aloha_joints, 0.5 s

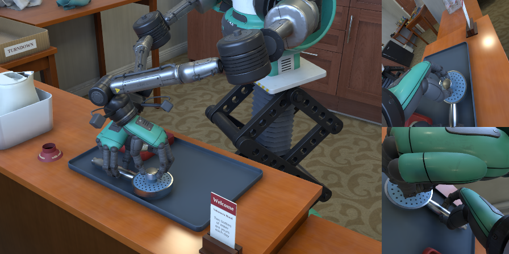R joints 73 -3 -86 68 37 -56 44, 526 194 26, 2 0 -100, 81 58 2, 19, tips 14 29 124, 21 64 125, 10 63 124, -11 42 56, -22 42 51. L joints 94 40 -105 80 94 -109 -172, 468 278 60, 0 1 -100, 84 -54 -1, 24, tips 16 -27 124, 24 -67 126, 6 -66 125, -10 -43 56, -22 -42 51. Torso joints 219. Base. Camera 726 1193 680, -32 -82 -47, -93 37 -1
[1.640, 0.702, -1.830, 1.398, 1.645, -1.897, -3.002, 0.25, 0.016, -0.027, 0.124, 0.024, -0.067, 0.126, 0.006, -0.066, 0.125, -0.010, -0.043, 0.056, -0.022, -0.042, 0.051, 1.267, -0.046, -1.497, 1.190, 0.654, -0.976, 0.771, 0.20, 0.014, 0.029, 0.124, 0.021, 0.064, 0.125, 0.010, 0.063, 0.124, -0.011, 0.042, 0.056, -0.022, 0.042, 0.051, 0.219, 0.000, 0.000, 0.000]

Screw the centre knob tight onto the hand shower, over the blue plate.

[1.582, 0.750, -1.730, 1.221, 1.934, -1.826, -2.510, 0.33, 0.016, -0.022, 0.124, 0.024, -0.071, 0.126, 0.007, -0.071, 0.125, -0.010, -0.042, 0.056, -0.021, -0.042, 0.051, 1.258, -0.052, -1.505, 1.171, 0.651, -0.967, 0.768, 0.05, 0.022, 0.075, 0.097, 0.020, 0.039, 0.115, 0.004, 0.041, 0.113, -0.011, 0.043, 0.056, -0.022, 0.042, 0.050, 0.217, 0.000, 0.000, 0.000]
